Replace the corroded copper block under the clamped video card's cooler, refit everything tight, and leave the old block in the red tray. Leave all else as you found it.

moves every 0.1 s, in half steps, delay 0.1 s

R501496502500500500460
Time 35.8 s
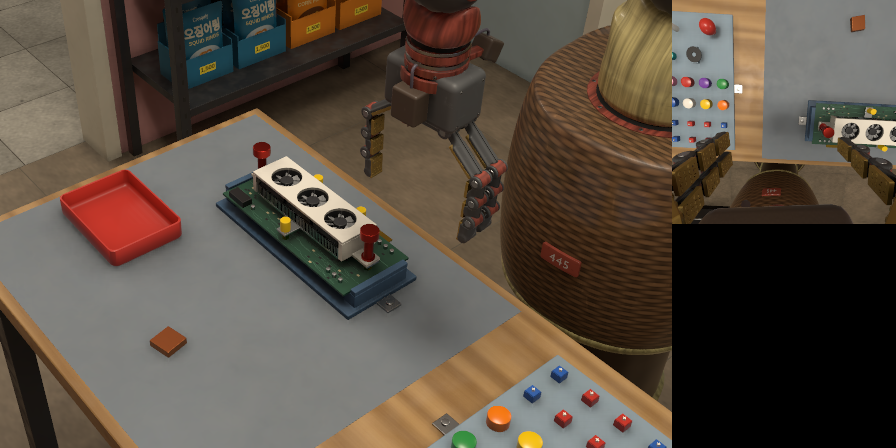C540 R525670457500600500429500571132e585529505

R495496512500520500460
R487498528498552501460
R482498540498586501500
R479500545501608502500
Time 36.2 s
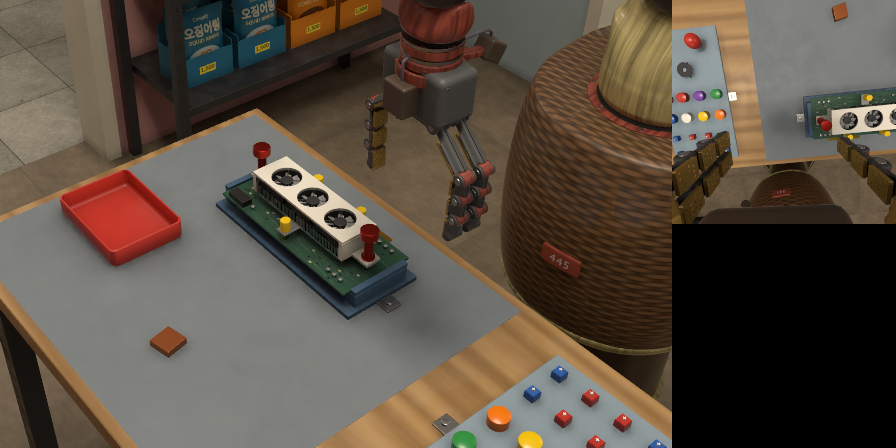C540 R523670461500600499448501585130e585529506

R477502546502620501460
R479506543500624500460
R480510541500624500460
R482516540500624500460
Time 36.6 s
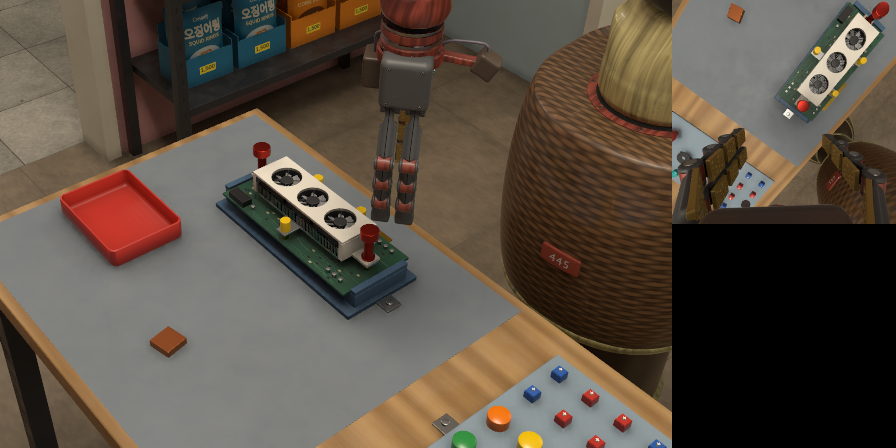C540 R518672470500600500539500592092e583529509

R483522538500624500460
R484528533500624500460
R486532526501624502468
R490536523501624502500
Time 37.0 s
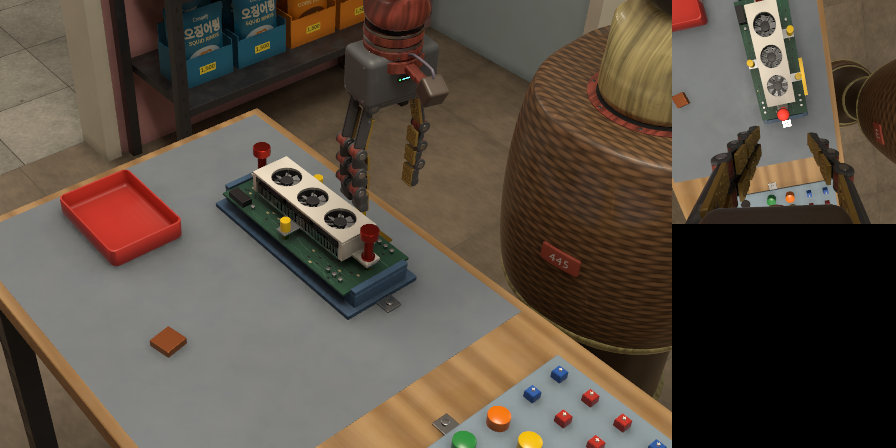C540 R515678477500600500595500530056e578532509

R495540518500624500500
R495542514500626500500
R496542509500616500500
R500544506501600502500
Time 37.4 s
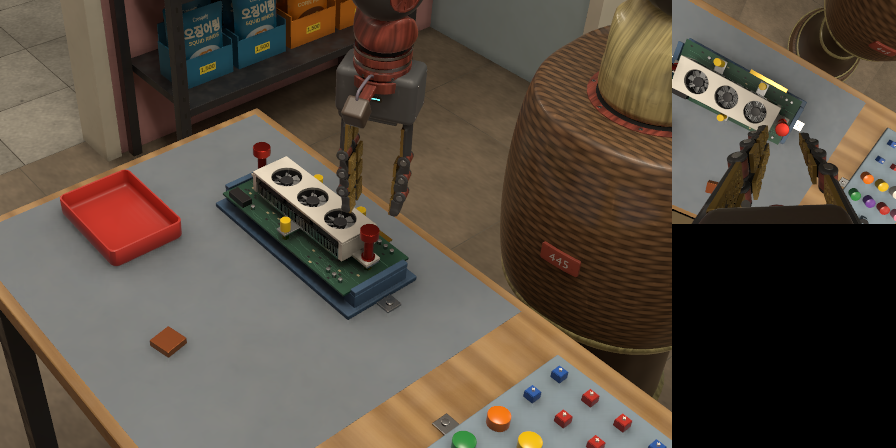C540 R513687479501600500586499448042e572535507

R501544504501568502500
R502542501501532502500
R502534501
R502524501
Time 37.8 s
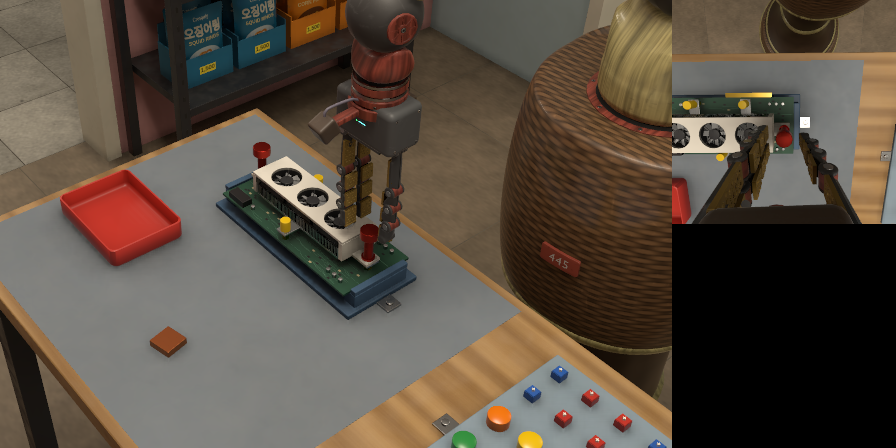C540 R513695480500600500566500425042e568538505

R500510500
hold
R502498501
hold
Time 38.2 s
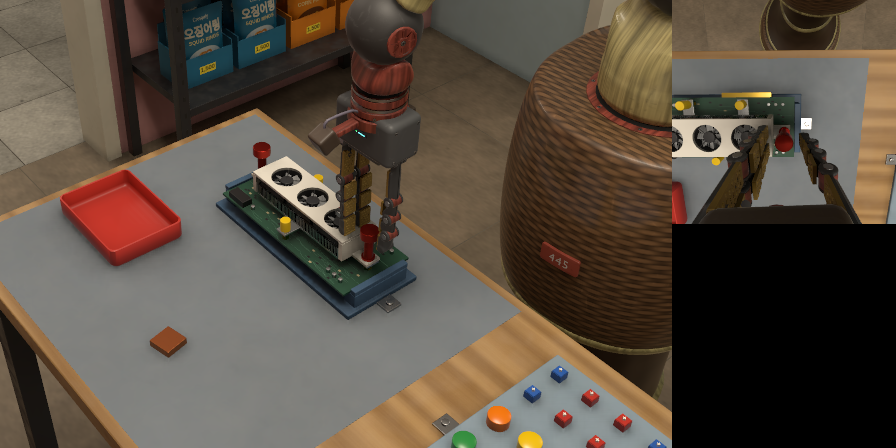C540 R513697480500600500566500425042e565540503

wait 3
R502496501
R502494501
hold
hold
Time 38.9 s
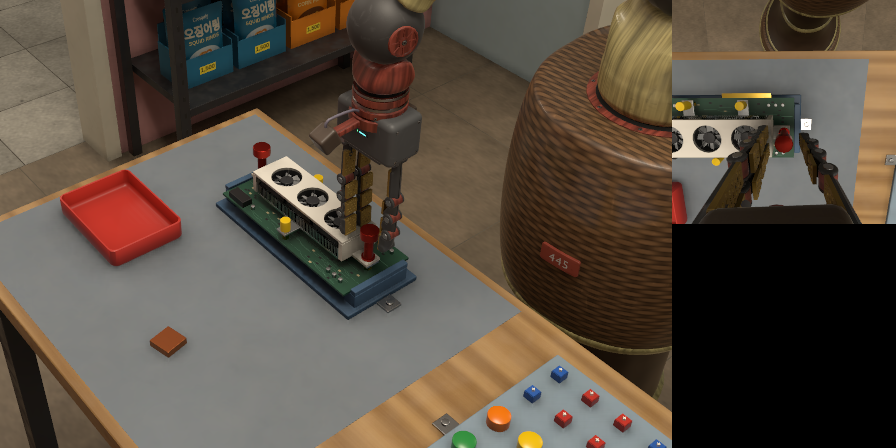C540 R513697480500600500566500425042e566540504

hold
R501498502
R501500502500500500471
hold
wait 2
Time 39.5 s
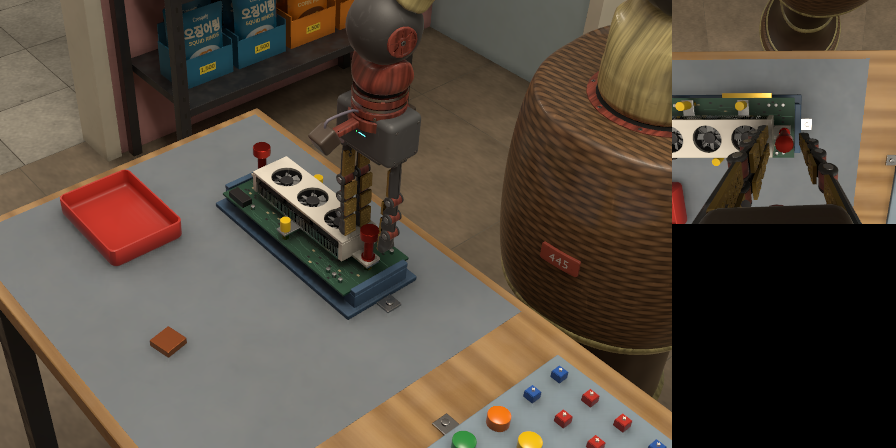C540 R513697480500600500566500425041e565540503

hold
hold
hold
hold
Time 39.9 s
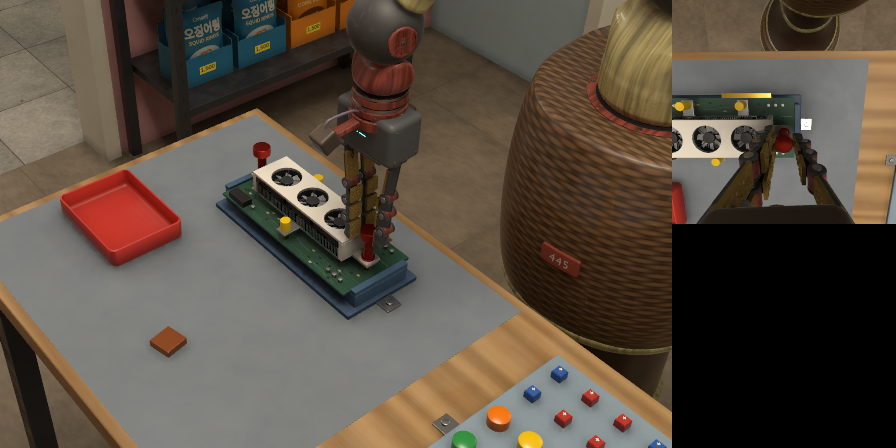C540 R513697480500600500566500425024e565540503

hold
hold
R502496501500492500500
R502496501500452500500
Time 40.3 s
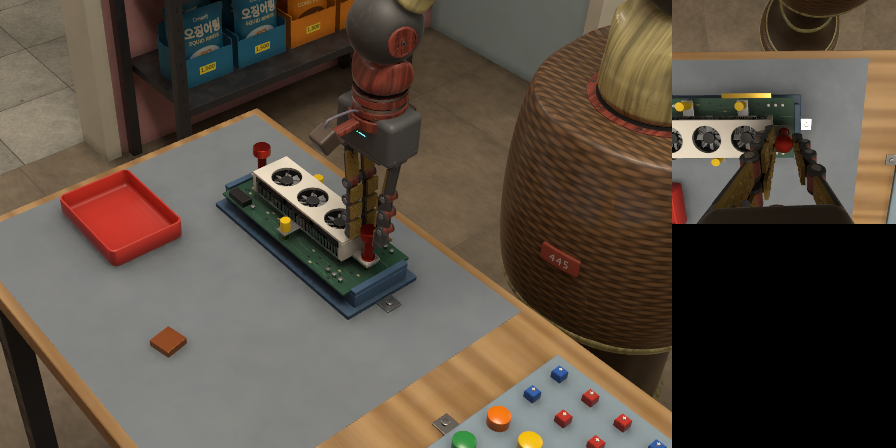C540 R513697480500600500567500426023e565540504

R502496501500406500500
R502496501500378500500
R502496501500374500500
R502496501500374500500
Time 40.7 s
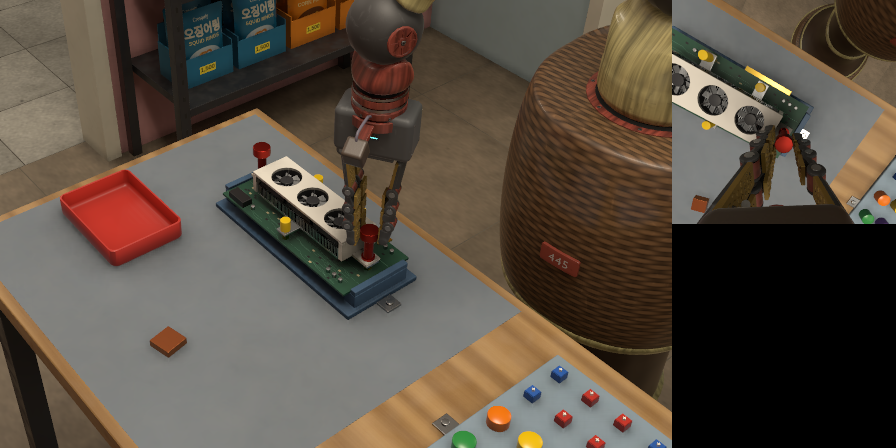C540 R513697480500600500599500490023e565540504

R502496501500374500500
R504496501500374500500
R504496501500374500500
R504496501500372500500
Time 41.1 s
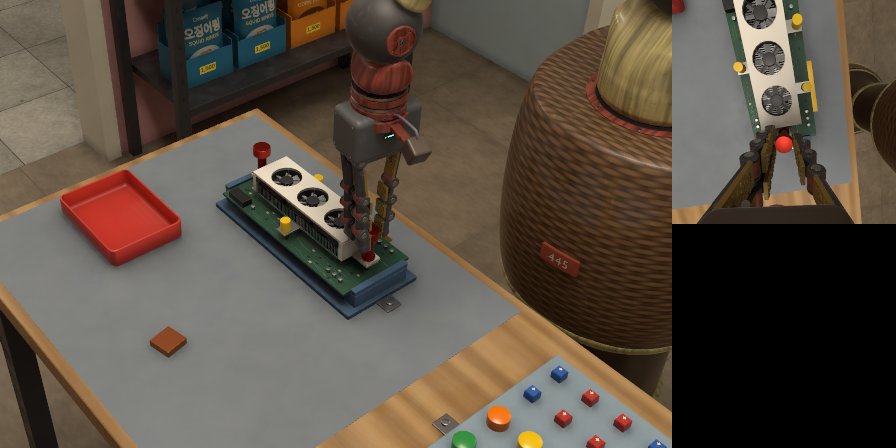C540 R513697480500600500579500561023e565540504

R504496501502372499500
R504496501502374499500
R507496502502374499500
R507496502500374500500
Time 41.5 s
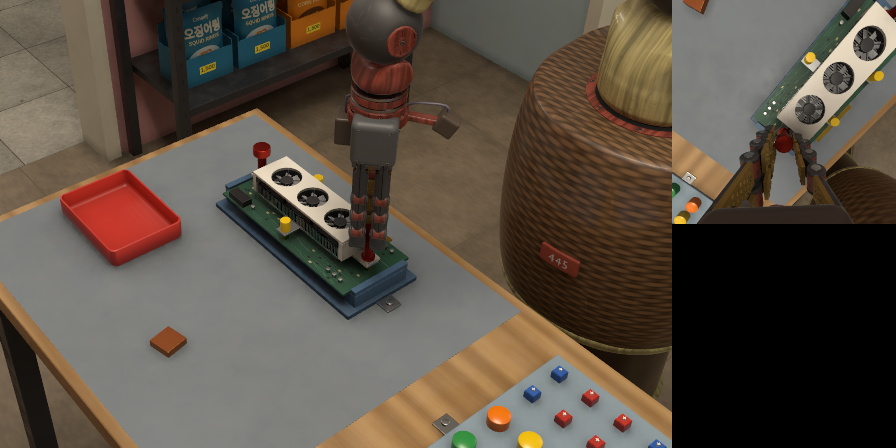C540 R513697480499600500492500600023e565540504

R507496502502374499500
R505496503502374499500
R505496505502374499500
R505496505502374499500
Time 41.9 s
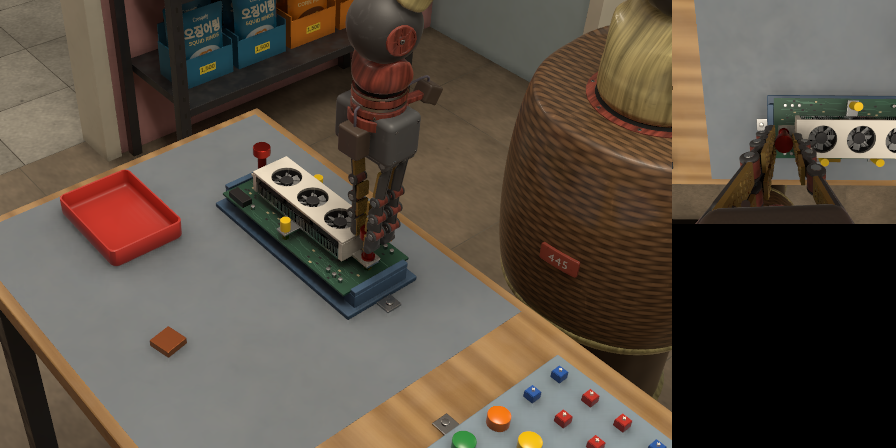C540 R513697479500600499425500566023e566540504

R505496505502372499500
R505496505502372501500
R505496505502374501500
R504496505502374501500
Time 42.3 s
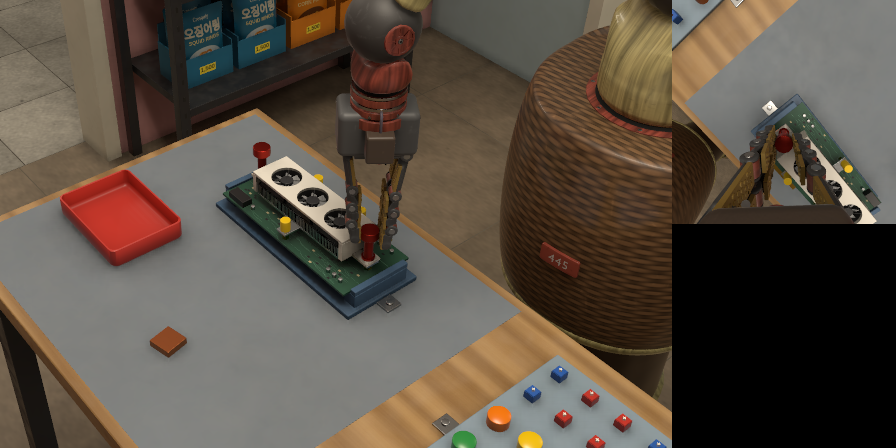C540 R513697479500600499401500485023e565540504

R504496505502374501500
R504496505502374501500
R504496505502374499500
R502496506502374499500
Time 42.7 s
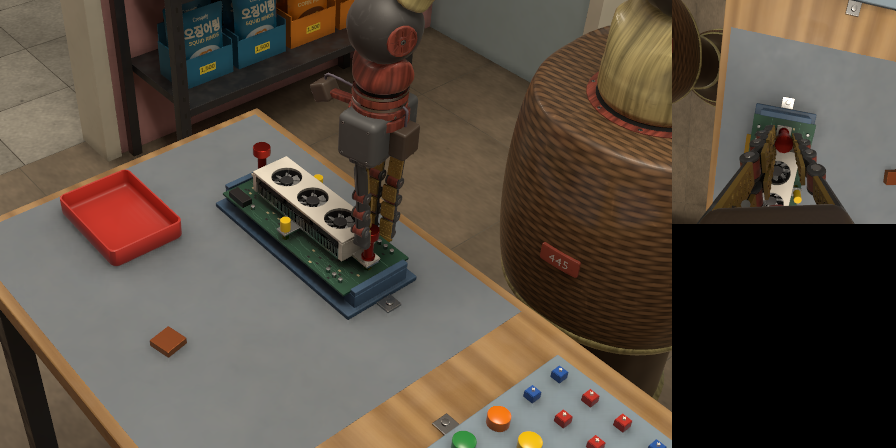C540 R513697479500600500458500409023e565540504

R501496504502380499510
R501496504502420499500
R501496504500474500500
R501496504500544500500
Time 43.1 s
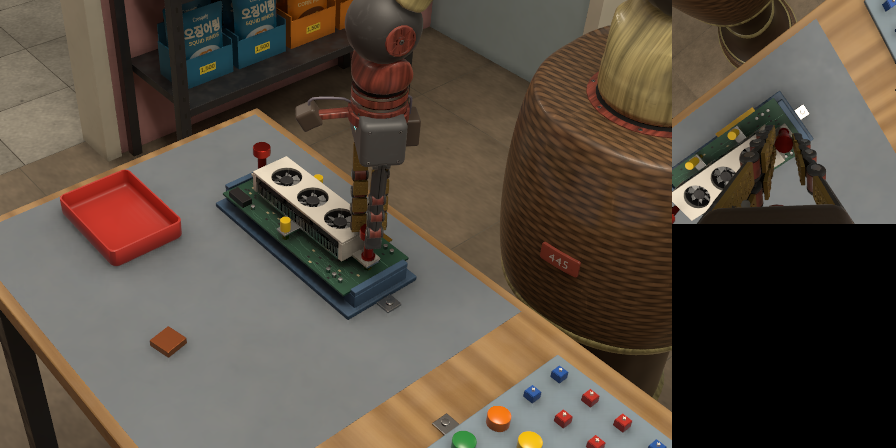C540 R513697480501600500513499401024e565540504

R501496504501596502500
R501496502502624499500
R502498499500630500500
R500498500500630500500
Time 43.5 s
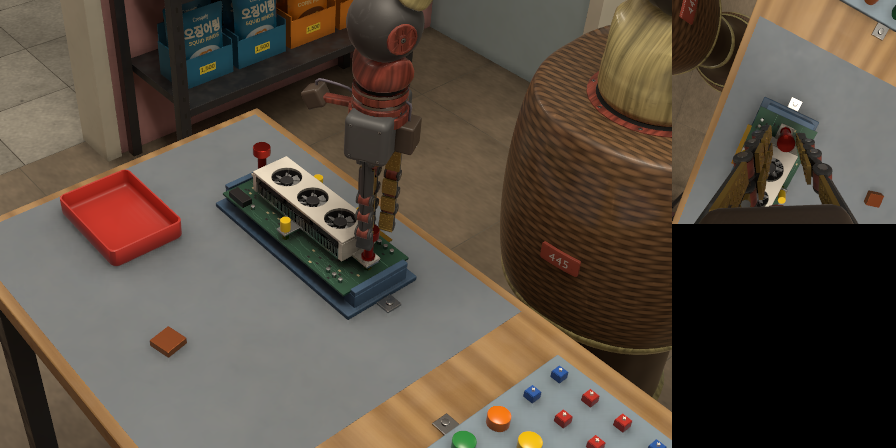C540 R513697480500600500441500419033e565540504

R502498499500630500500
R502496501500630500500
R502496501500630500500
R501496502500628500500
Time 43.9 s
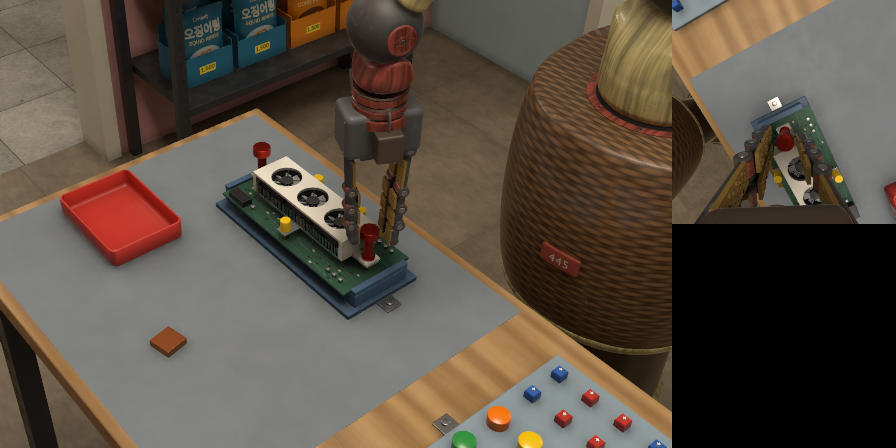C540 R513697480500600500401500484033e565540504

R500496500498628501500
R502498499498630501500
R502498501500630500500
R502498501500630500500
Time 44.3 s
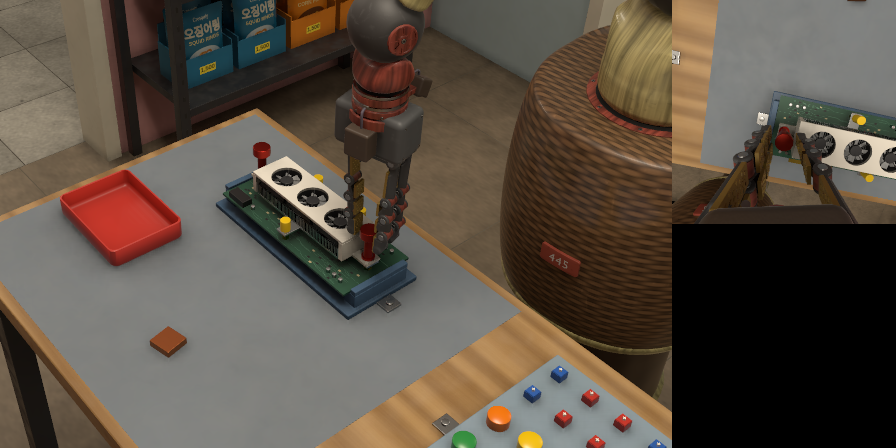C540 R513697480500600500434500575033e565540504

R501496502500628500500
R502496501498630501500
R501496502498630501500
R502498501500630500500
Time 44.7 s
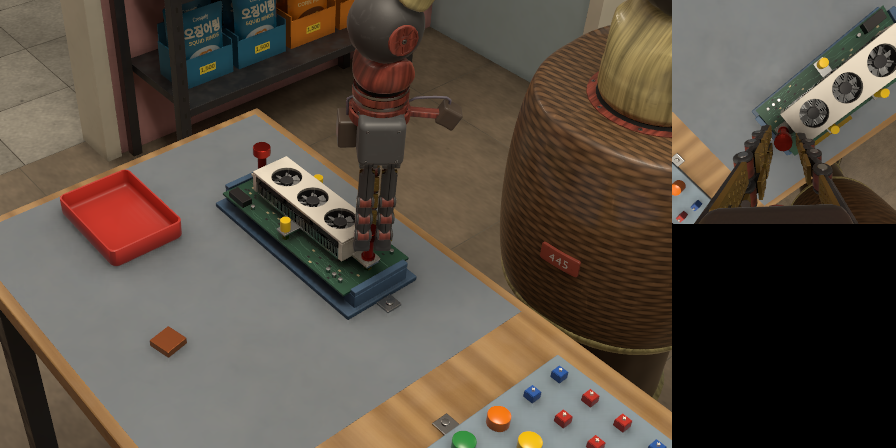C540 R513697480500600500518500598033e566540504

R502498501500628500500
R502498499500628500500
R502496501498628501480
R501496502498630501500
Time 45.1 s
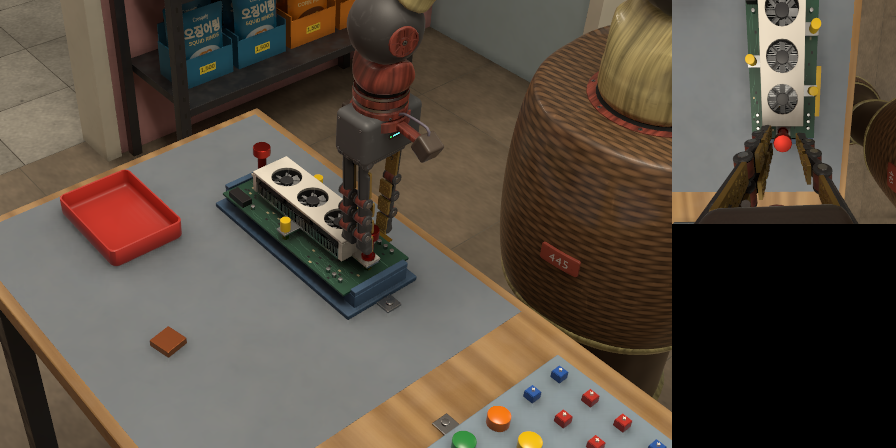C540 R513697480500600500588500548033e565540504

R502496501498622501500
R502498499500580500500
hold
R502498501500506500500
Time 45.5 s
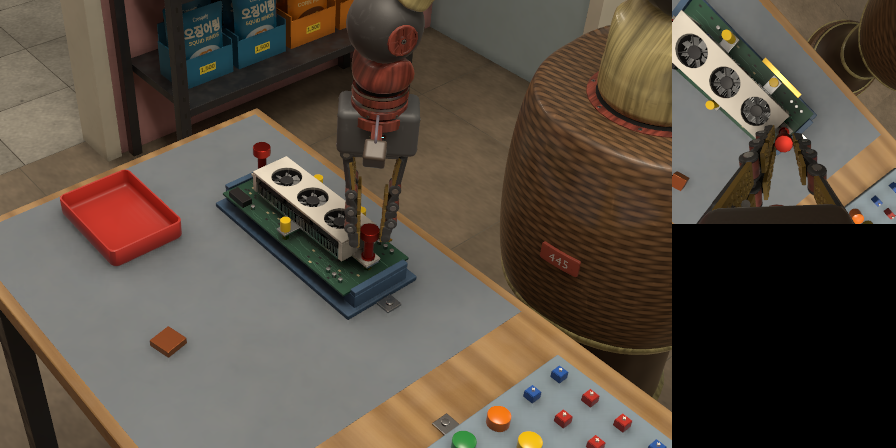C540 R513697480500600500600500492024e566540504

hold
hold
hold
hold
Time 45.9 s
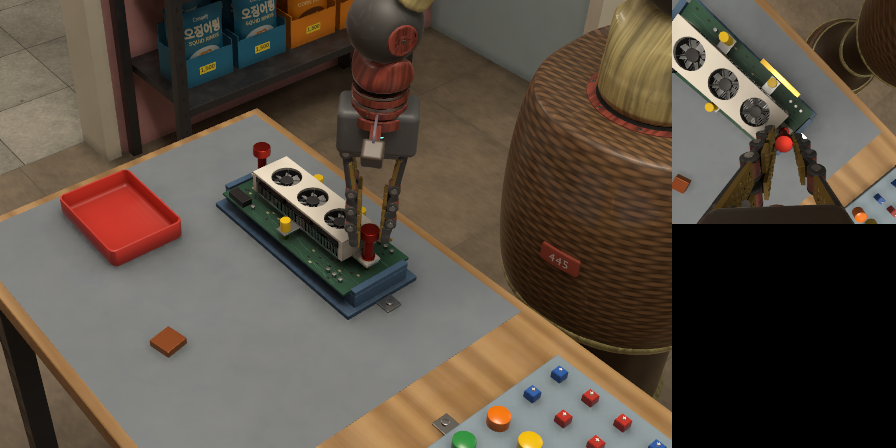C540 R513697480500600500600500491023e566540504

R502498501500450500500
R502498501500400500500
R502498501500372500500
R502498501502370499500
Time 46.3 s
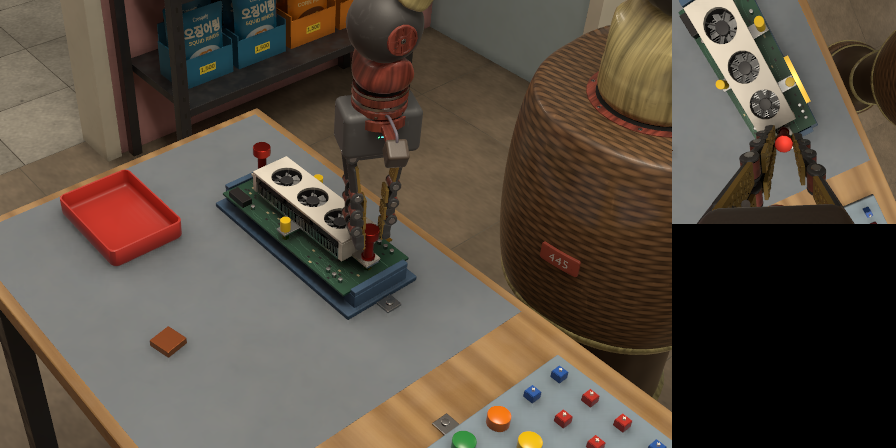C540 R513697480500600500590500544023e566540504

R504498501502370499500
R504498501502372499500
R504498501502372499500
R505498503502370499500
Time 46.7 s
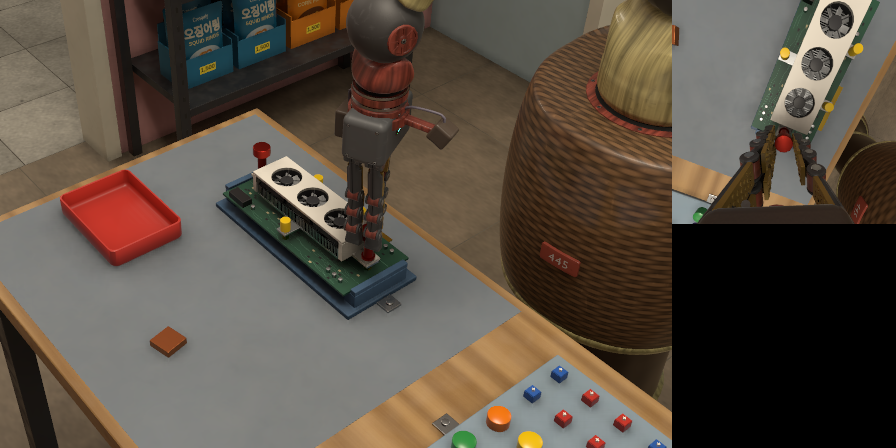C540 R513697480499600500533500595023e566540504

R505498503502370499500
R505498503502370499500
R505498503502370499500
R505498503502370499500
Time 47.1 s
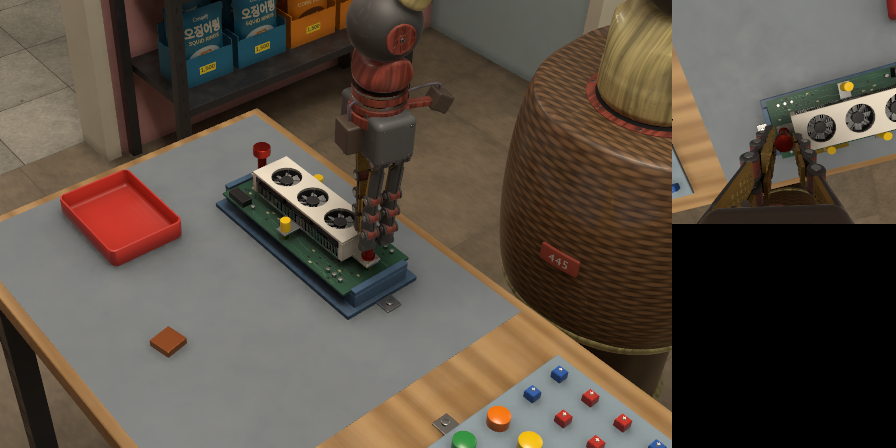C540 R513697480500600499437501578023e565540504

R505498503502372501500
R505498505502372501500
R505498505502370501500
R505498505502370501500
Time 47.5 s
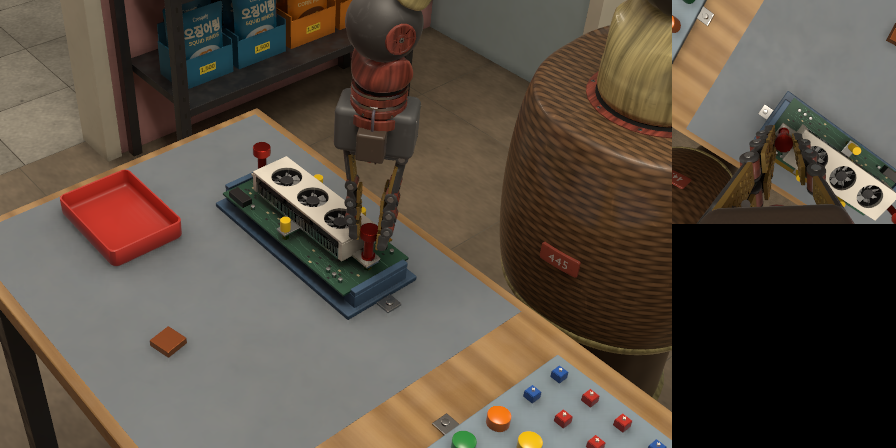C540 R513697479500600499400500500023e565540504

R504498505502370501500
R504498505502370499500
R504498505502370499500
R504498505502370499500
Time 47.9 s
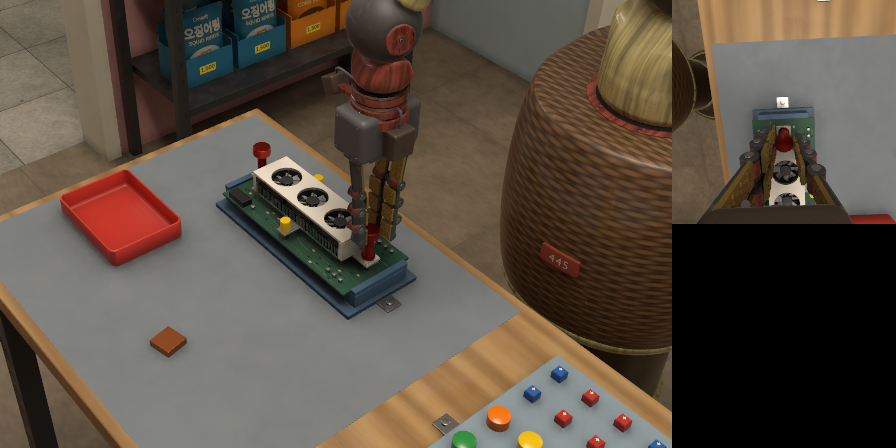C540 R513697479500600499438500421023e565540504

R503498503502370501500
R503498503502380501510
R503498503502420499500
R503498503502474499500
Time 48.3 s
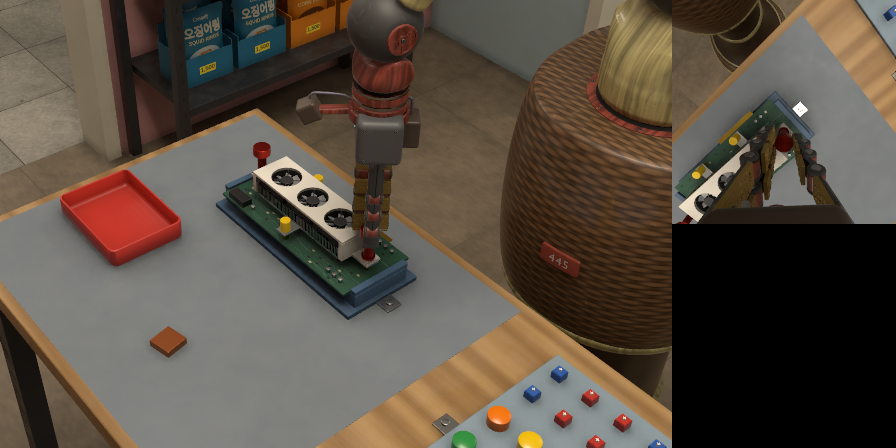C540 R513697480500600500507500400023e566540504

R503498503500542500500
R501496502500596500500
R501496502500624500500
R500496500500630500500
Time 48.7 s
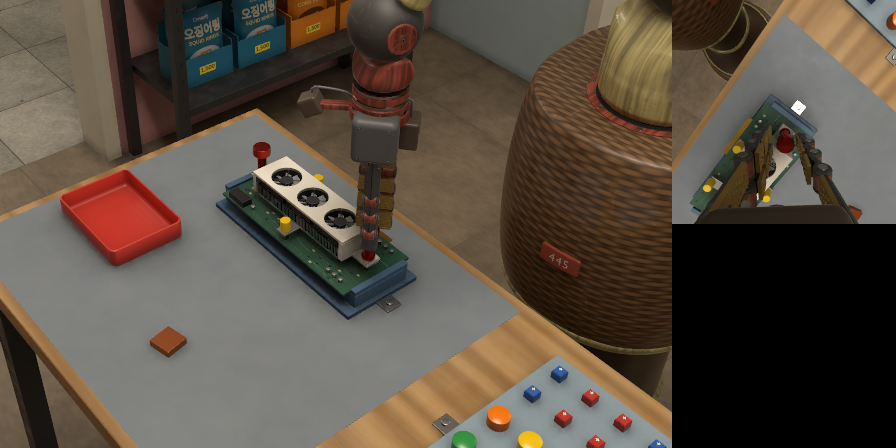C540 R513697480500600500461500408033e565540504

R500498500500630500500
R500496500500630500500
R501498502500628500500
R502496501500628500500
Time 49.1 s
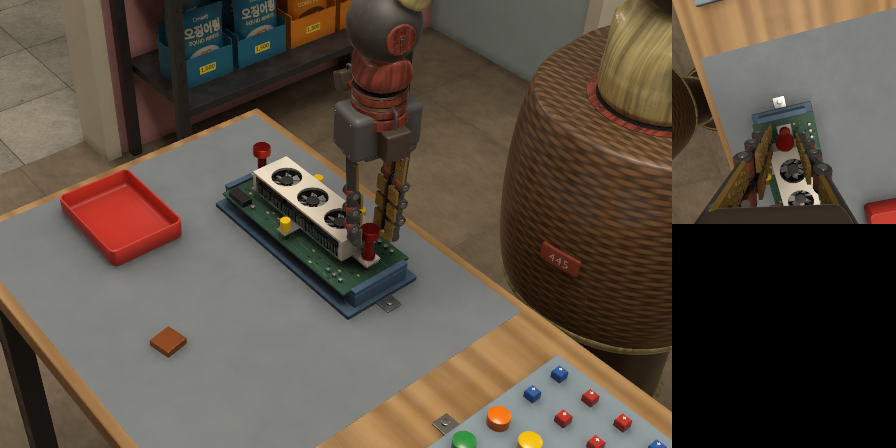C540 R513697480500600500404500473033e565540504

R502498501500630500500
R502496501500630500500
R502498501500630500500
R502496501498630501500
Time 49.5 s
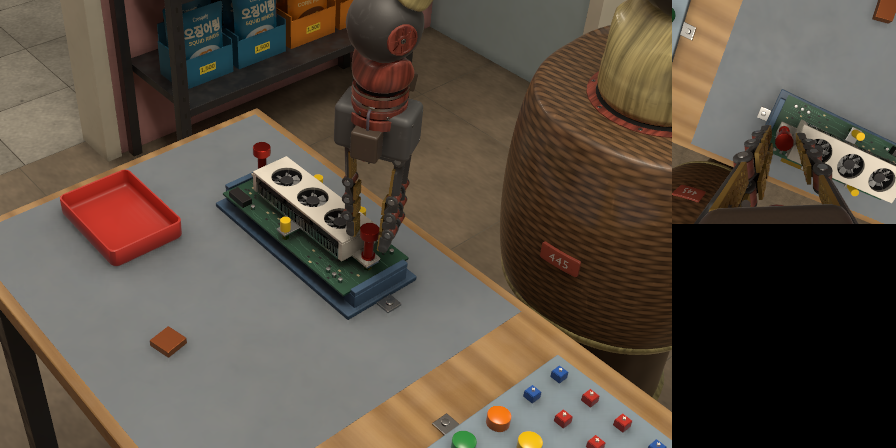C540 R513697480500600500413500549033e565540504

R500498500498630501500
R501496502500628500500
R502498501500628500500
R502496501500628500500
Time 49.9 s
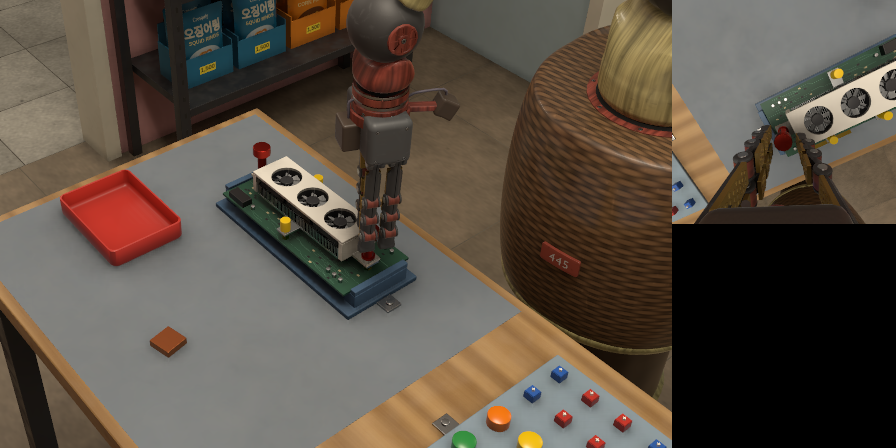C540 R513697480500600500495500600033e565540504

R502498501498630501500
R500496500498630501500
R502498501500630500500
R502496501500628500480
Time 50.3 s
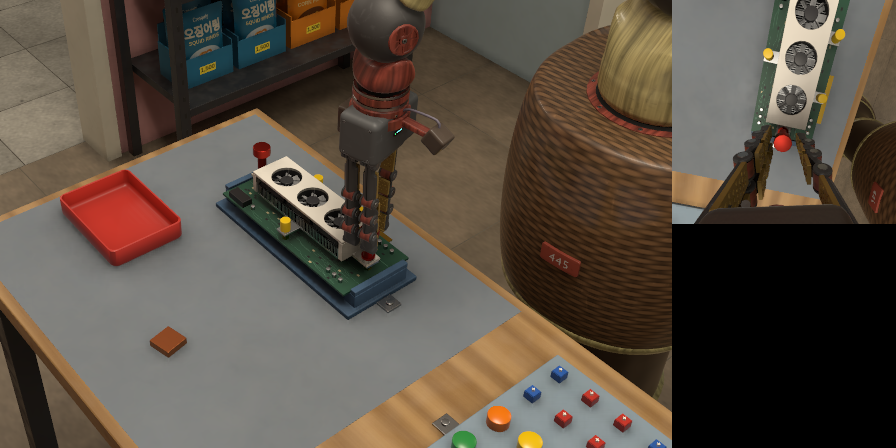C540 R513697480500600500575500566033e566540504

R502498501500628500500
R500496500498622501500
R501498502500580500500
R501496502500526500500
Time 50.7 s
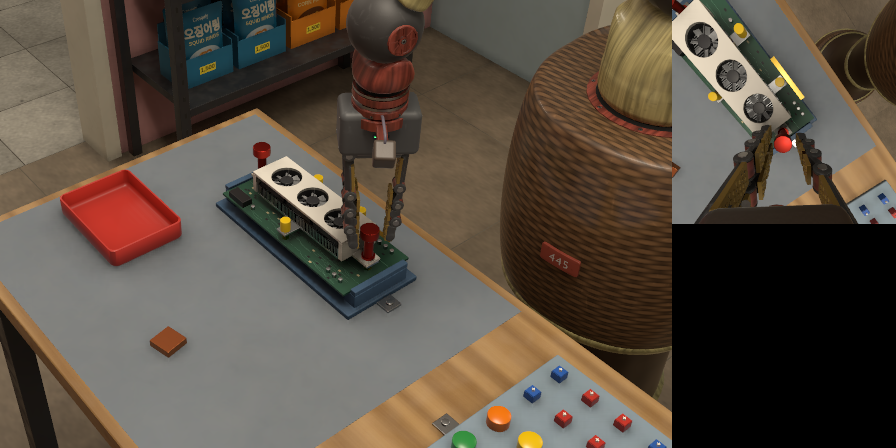C540 R513697480500600500600500494028e565540504

R502498501500456500500
R504496499500404500500
R504496499500376500500
R504496501500370500500
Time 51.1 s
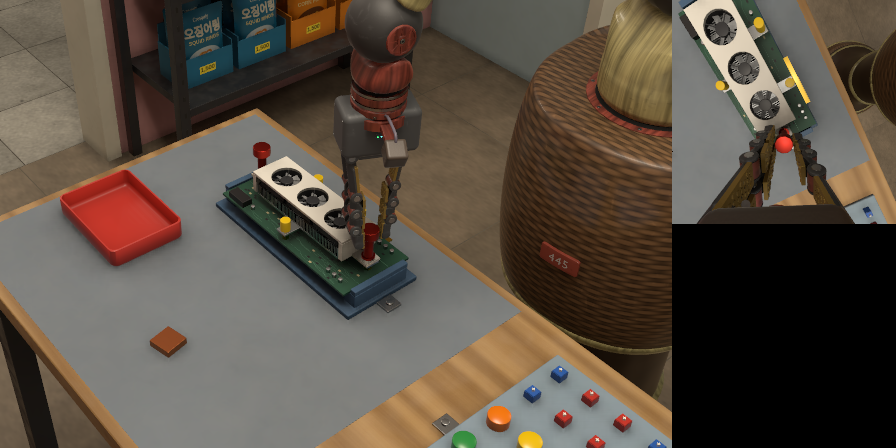C540 R513697480500600500594500533023e565540504

R504496501500370500500
R506496500500370500500
R506496500500370500500
R507496502500370500500
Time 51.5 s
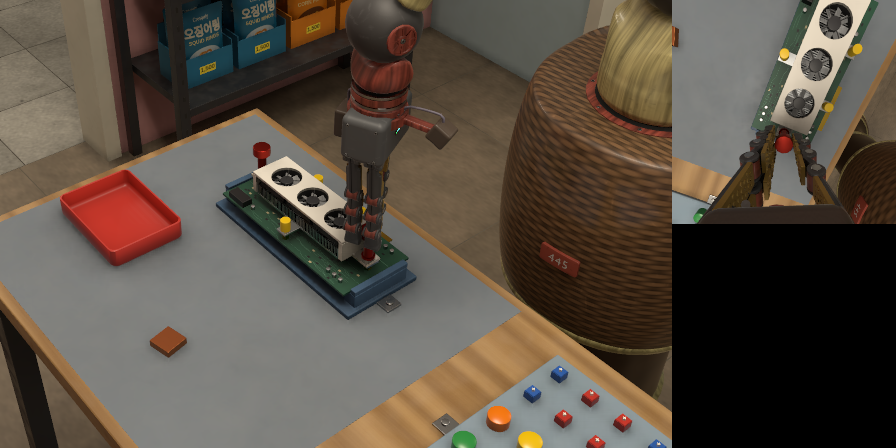C540 R513697480499600500533500594023e566540504

R507496502502370499500
R507496502502370499500
R507496504502370499500
R507496504502370499500
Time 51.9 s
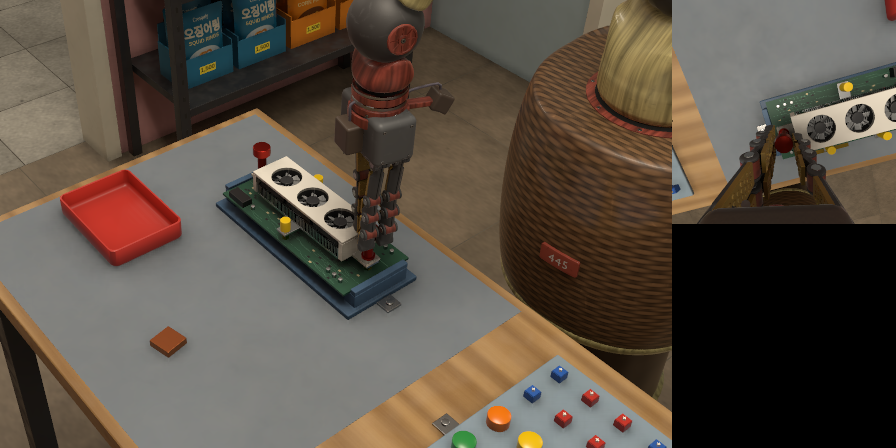C540 R513697479499600499447500585023e566540504

R505496505502368499500
R505496505504370499500
R505496505504370501500
R505496505502370501500
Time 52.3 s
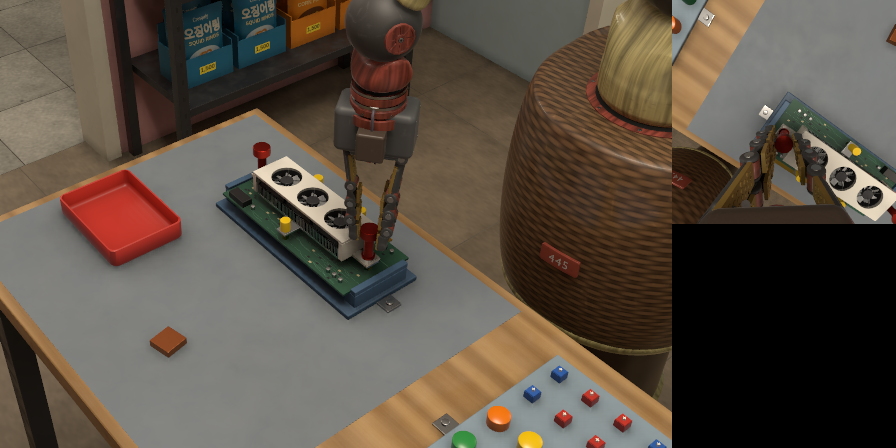C540 R513697479500600499400500500023e565540504

R504496507502370499500
R504496505502370499500
R504496505502370501500
R502496506502370501500
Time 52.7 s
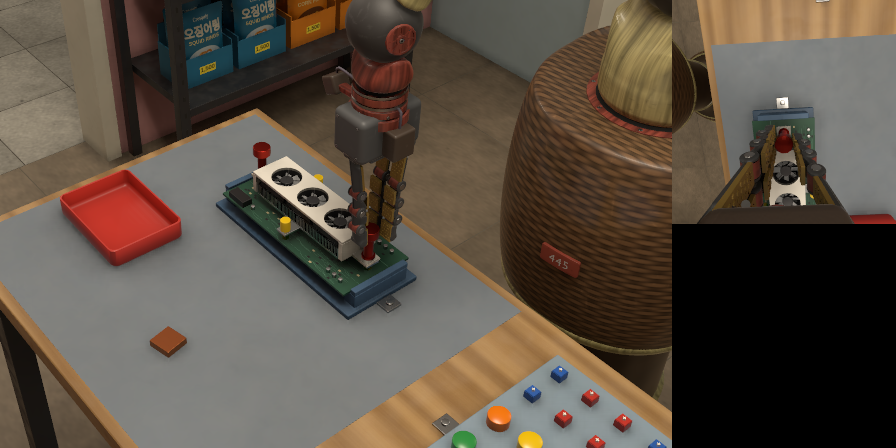C540 R513697479500600499429500429023e565540504

R502496506502370499500
R502496506502378499510
R501496504500418500500
R501496504500464500500
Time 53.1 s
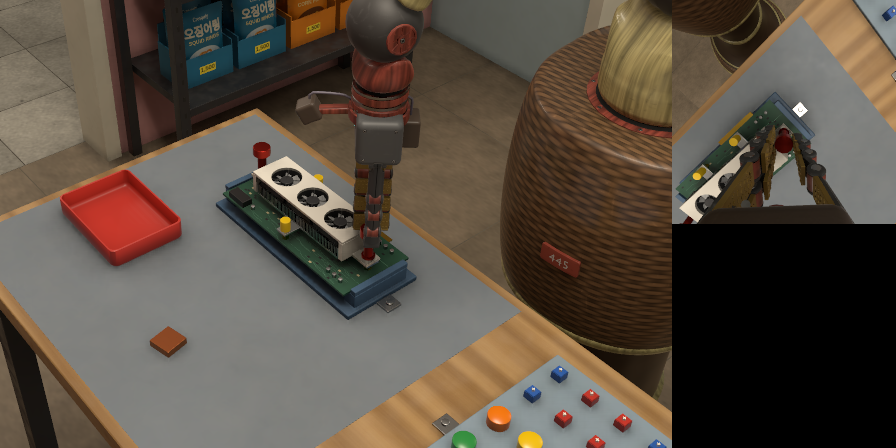C540 R513697480500600500510499401023e565540504

hold
hold
hold
hold
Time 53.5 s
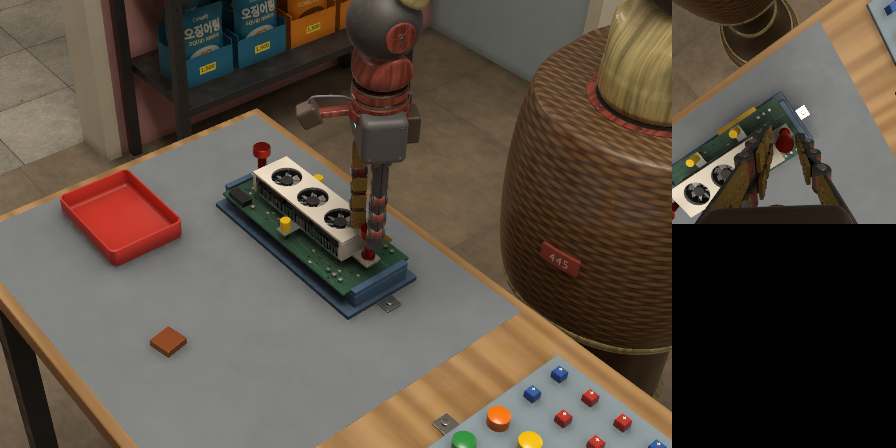C540 R513697480501600500514500401033e565540504

hold
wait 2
R502498501501550502500
R502498501500600500500
R502498501500626500500
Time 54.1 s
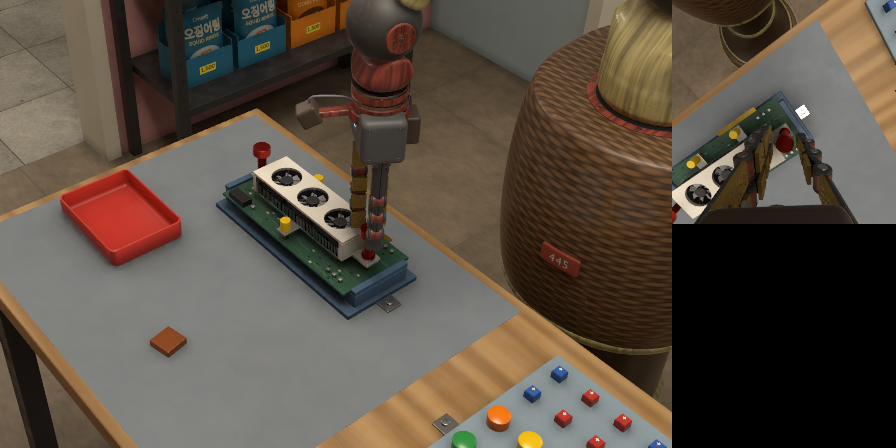C540 R513697480500600500503500400033e565540504

R500496500500628500500
R500496500500630500500
R502496501500630500500
R502498501500630500500
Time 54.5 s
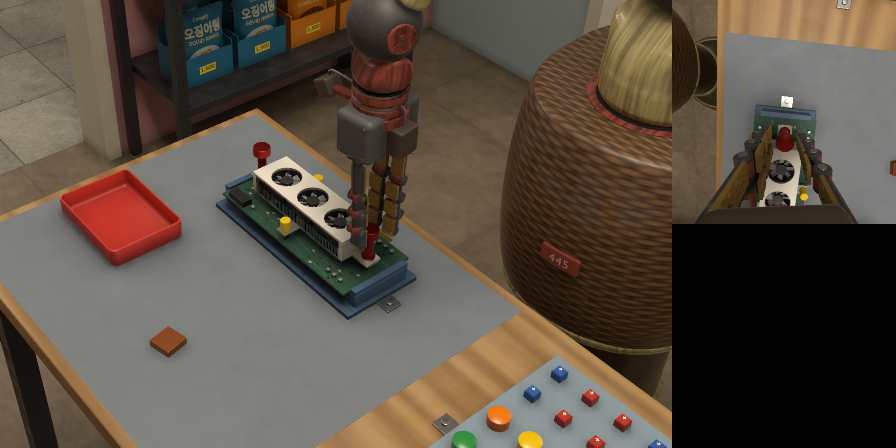C540 R513697480500600500418500443033e565540504

R502498501500628500500
R501498502498628501500
R501496502498630501500
R502496501500630500500
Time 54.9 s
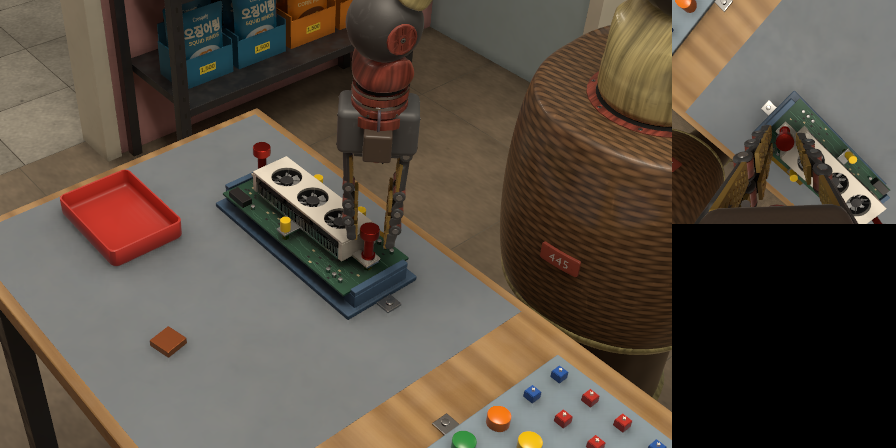C540 R513697480500600500404500528033e565540504

R502496501500630500500
R502498499500628500500
R502498501500628500500
R502498501500630500500
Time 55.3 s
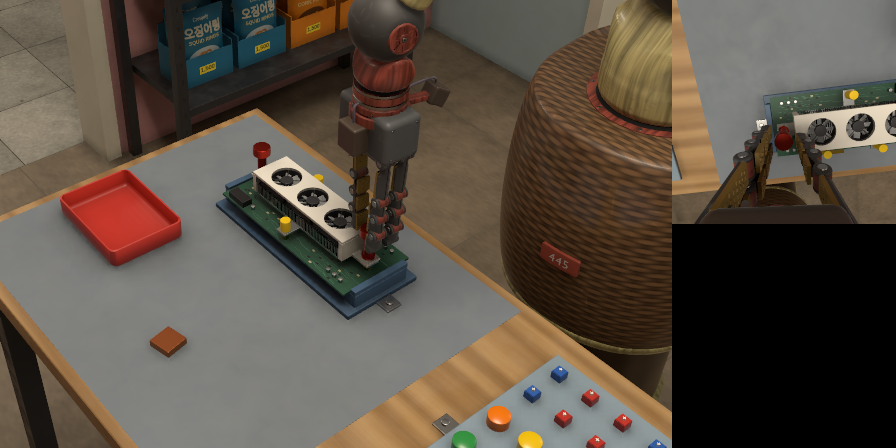C540 R513697480500600500452500588033e566539504

R501496502498630501500
R500496500498630501500
R502496501498628501500
R502498501500628500500
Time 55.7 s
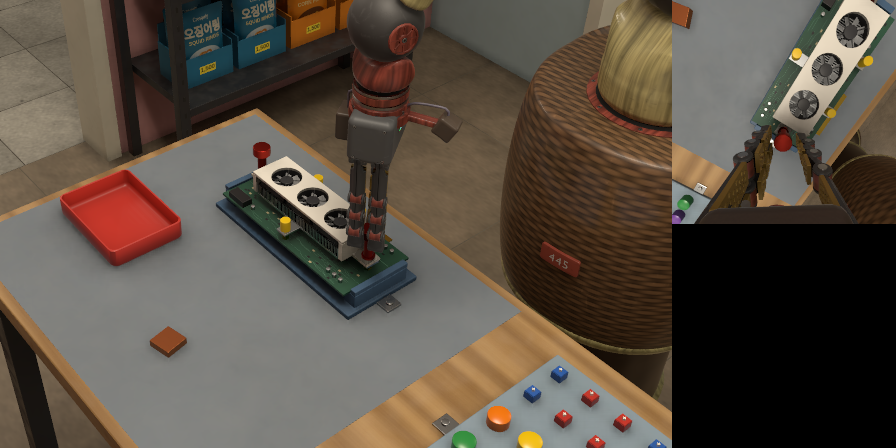C540 R513697480500600500539500592033e566539504

R502498501500630500480
R500498500500630500500
R502496501498620501500
R502496501498578501500
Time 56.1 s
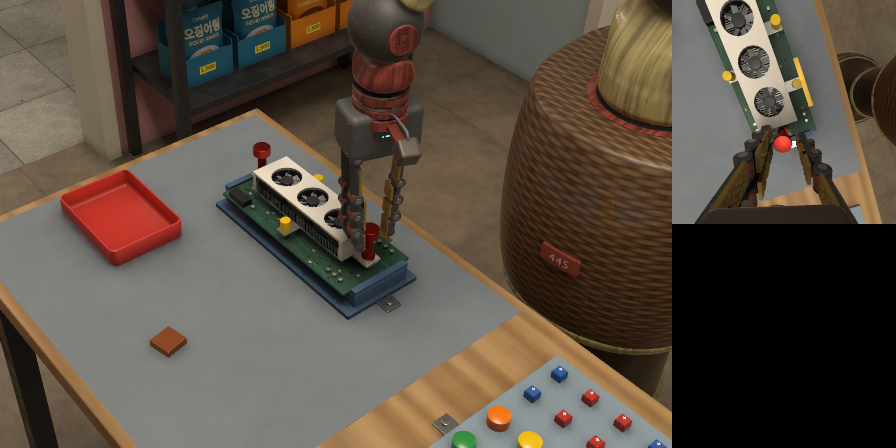C540 R513697480500600501596500527033e565540504

R502496501500526500500
R500496500500458500500
R500496500500404500500
R501498502500376500500
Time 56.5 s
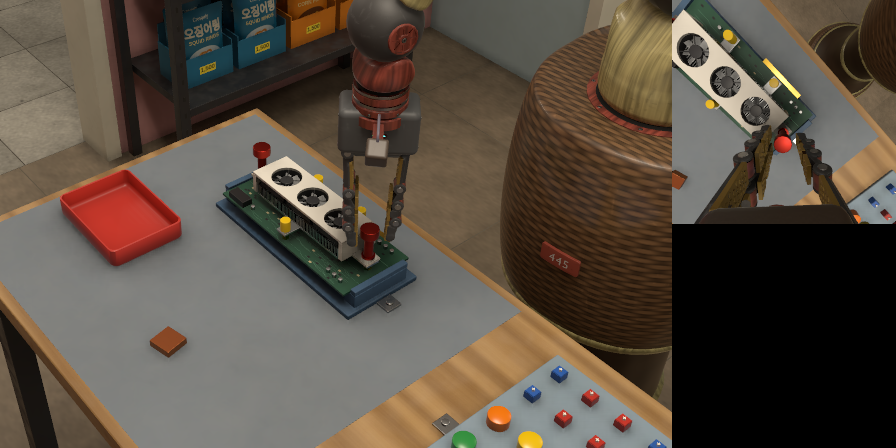C540 R513697480500600500600500504033e566540504

R502498501500372500500
R505496503500372500500
R504496501500370500500
R504496501502370499500
